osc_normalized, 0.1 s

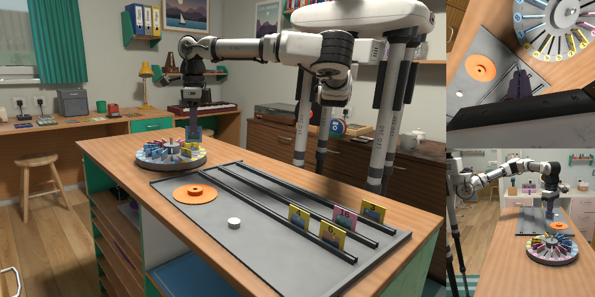R 697 -246 148, 0 0 -100, -75 -66 0, 2. Base. Camera 1288 346 336, -74 -60 -29, -63 77 2

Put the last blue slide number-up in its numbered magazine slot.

[0.019, -0.150, -0.001, -0.009, -0.009, 0.091, 1.00, 0.000, 0.000, 0.000]
